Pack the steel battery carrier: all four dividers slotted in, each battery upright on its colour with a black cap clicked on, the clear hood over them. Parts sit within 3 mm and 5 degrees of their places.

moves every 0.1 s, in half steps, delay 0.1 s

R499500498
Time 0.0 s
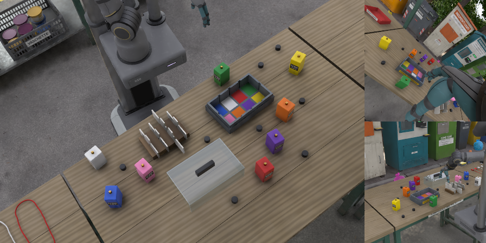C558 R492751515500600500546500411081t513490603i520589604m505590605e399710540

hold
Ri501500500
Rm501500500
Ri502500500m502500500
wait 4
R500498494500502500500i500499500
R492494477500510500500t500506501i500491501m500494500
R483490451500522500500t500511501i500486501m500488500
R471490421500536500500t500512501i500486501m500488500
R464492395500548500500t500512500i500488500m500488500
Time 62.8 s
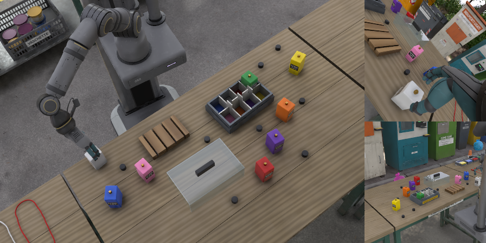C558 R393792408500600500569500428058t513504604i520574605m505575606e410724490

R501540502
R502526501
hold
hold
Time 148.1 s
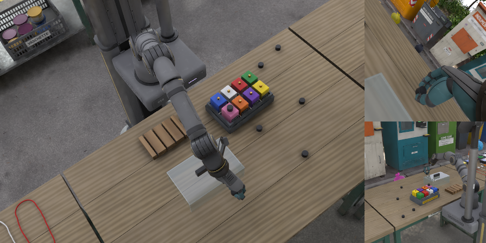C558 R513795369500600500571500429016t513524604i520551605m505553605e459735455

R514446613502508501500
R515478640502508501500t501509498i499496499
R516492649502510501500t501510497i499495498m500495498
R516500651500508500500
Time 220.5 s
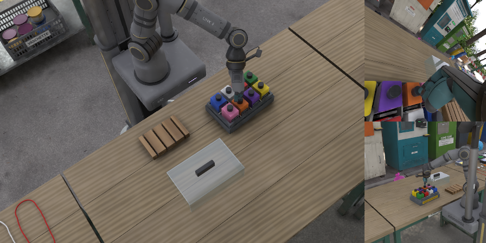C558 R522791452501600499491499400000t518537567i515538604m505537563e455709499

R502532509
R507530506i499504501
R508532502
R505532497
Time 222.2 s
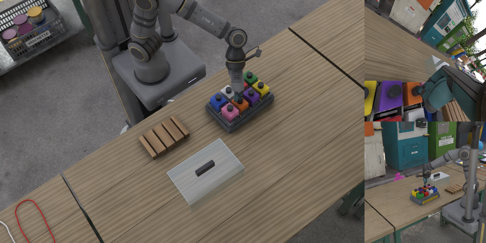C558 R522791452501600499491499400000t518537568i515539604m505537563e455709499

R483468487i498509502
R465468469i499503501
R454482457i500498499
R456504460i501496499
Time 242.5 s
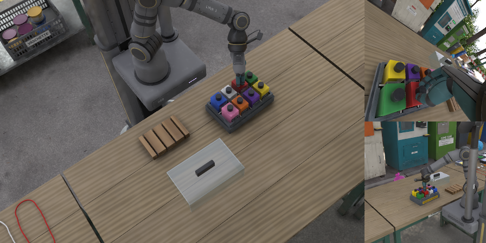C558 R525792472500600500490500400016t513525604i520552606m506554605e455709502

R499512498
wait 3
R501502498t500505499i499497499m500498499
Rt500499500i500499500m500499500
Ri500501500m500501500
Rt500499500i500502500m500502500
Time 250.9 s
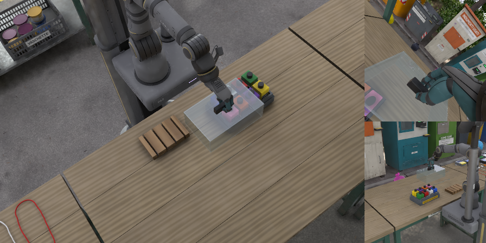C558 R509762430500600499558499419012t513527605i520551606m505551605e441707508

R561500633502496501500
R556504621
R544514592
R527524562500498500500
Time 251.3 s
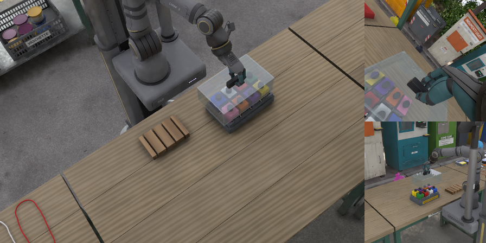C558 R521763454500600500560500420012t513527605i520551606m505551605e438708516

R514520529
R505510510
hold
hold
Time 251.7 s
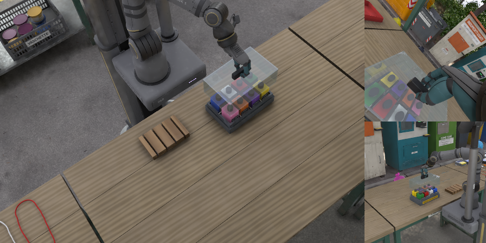C558 R524766462500600499561499421012t513527605i520551606m505551605e438708518

hold
R499498498
hold
hold
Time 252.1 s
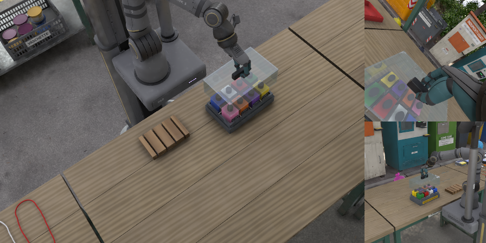C558 R524766462500600499561500421012t513527605i520551606m505551605e438708518

R497498495
hold
hold
hold
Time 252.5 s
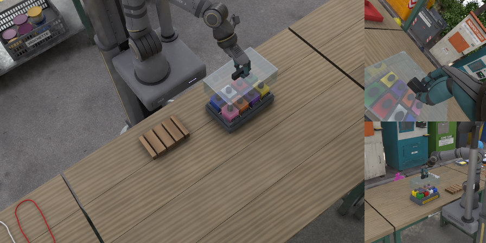C558 R524766462500600499561500421012t513527605i520551606m505551605e438708518

hold
R501512498502500499500
R501526496503500497500
R501540496
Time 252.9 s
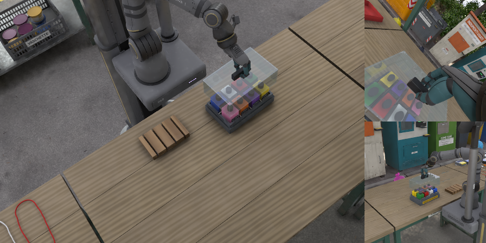C558 R524767462500600500561500421012t513527605i520551606m505551605e438708518

R499544498
R498548499
R498546499
R501536498i499493498m500496499
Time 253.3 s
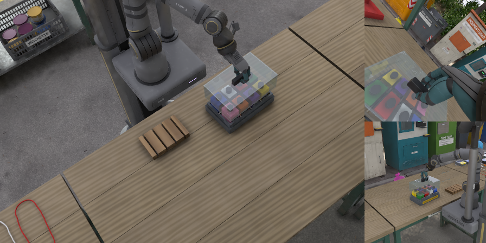C558 R524775461501600501561500421012t513527605i520551606m505551605e439708516

R501526498
hold
hold
hold
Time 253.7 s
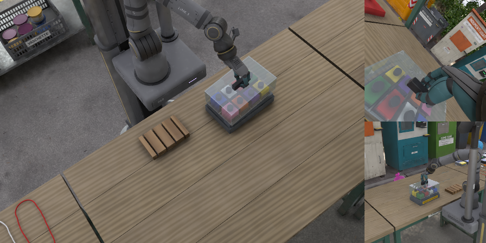C558 R525780462501600501561500421012t513527605i520551606m506552606e440708515

R499498498
hold
R499500498500502500500
R499506498498506501500
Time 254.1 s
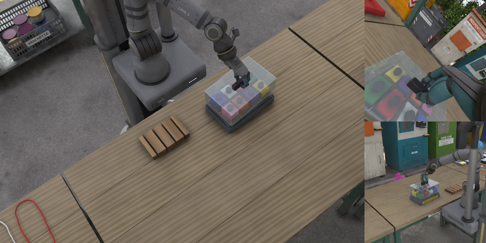C558 R524780461501600501561500421012t513527605i521551606m506552606e440708515

R498514499496508501500e510502507
R500518500
R500518500498504499500
R501512498
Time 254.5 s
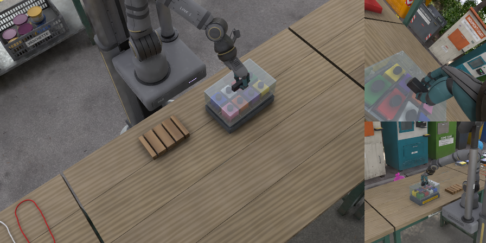C558 R524782461501600499558499419012t513527605i521551606m506552606e441708516

hold
hold
Rt502512497
hold
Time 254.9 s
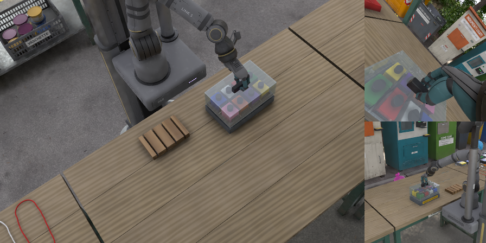C558 R524784462501600499557498418012t513527605i521551606m506552606e442708515

hold
R498506499
R498514499499500502500
R498516499
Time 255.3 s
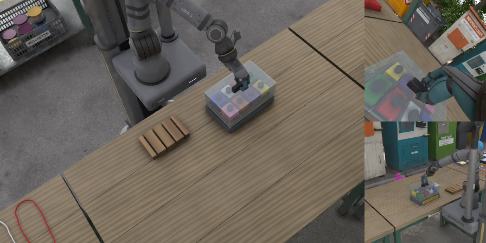C558 R524785462501600498557498418012t513527605i521551606m506552606e442708515

hold
R501500498
hold
hold
hold
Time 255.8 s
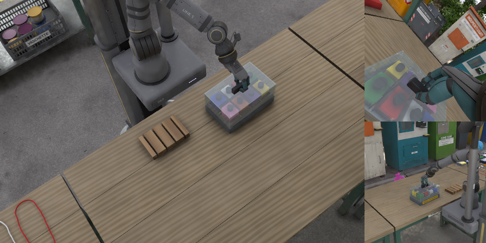C558 R524787462500600498557498418012t513527605i521551606m506552606e443708514

hold
Re494498486
hold
Re490498476
hold
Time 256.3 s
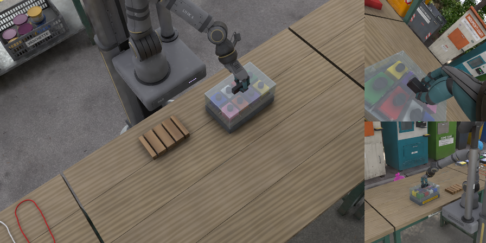C558 R524787462500600498558498418012t513527605i521551606m506552606e442707513

R499502498t501506498i499496499m500497499e493498481
R499500498t500501500i500499500m500499500
R499498498t500499500i500501500m500501500
Rt500499500i500502500m500502500
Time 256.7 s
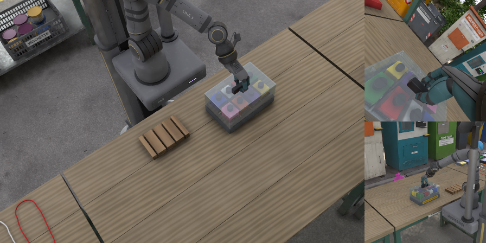C558 R524787462500600498557498418013t513526605i521551606m506552606e441707510

R501488498t500498500i500502500m500503500
R500472500t500498500i500503500m500503500
R496454501t500493499i500507499m500507499
R488444505t500489499i500512499m500511499
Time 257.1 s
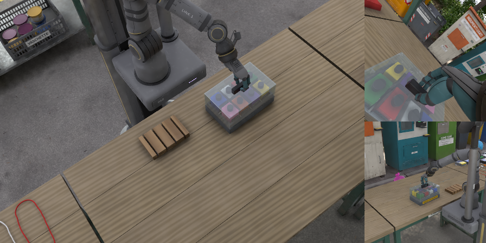C558 R524784462500600498557498418019t513524605i521554606m506555606e441707510

R479440508t500485500i499516500m500515500
R469440514t500483500i499517500m499516500
R459444517t500482500i500517500m499517500
R456446520t500482499i500517499m500518499
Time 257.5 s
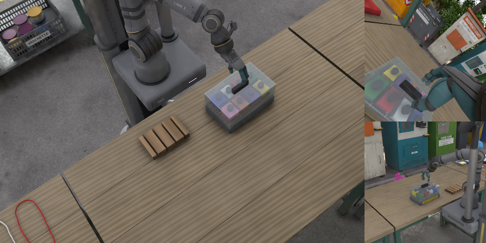C558 R520773464500600498557498418053t513507605i520573606m506572606e435708515

R456448522t500485498i500513499m500515499
R456446522
R454446520t500496499i500503499
R454446520m500501500
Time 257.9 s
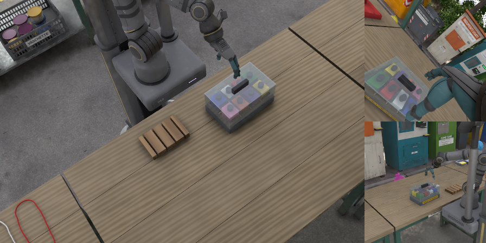C558 R513764468501600498558498418081t513490603i520589605m505589605e425711521

R459452519
R464458516
R474470511
R486482504
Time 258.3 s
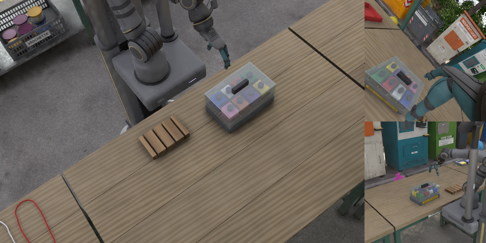C558 R506756471501600498558498418081t513489603i520586605m505590605e418714526

hold
hold
hold
hold
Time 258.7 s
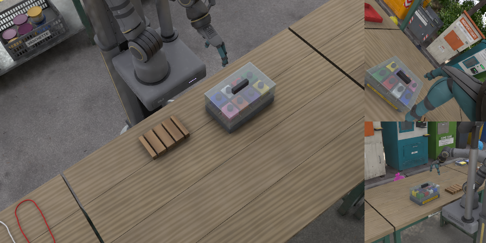C558 R504754472500600498558498418081t513489603i520586605m505590605e416715526

hold
hold
hold
hold
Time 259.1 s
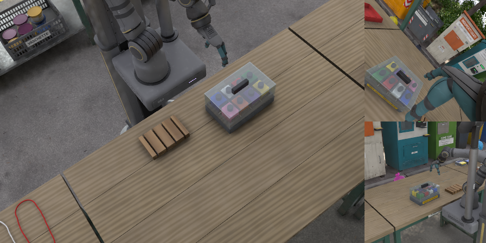C558 R504754472500600498557498418081t513489603i520586605m505590605e416715526

hold
hold
hold
hold
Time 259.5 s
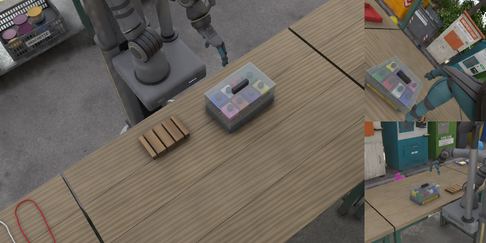C558 R504754472500600498557498418081t513489603i520586605m505590605e417715526

done
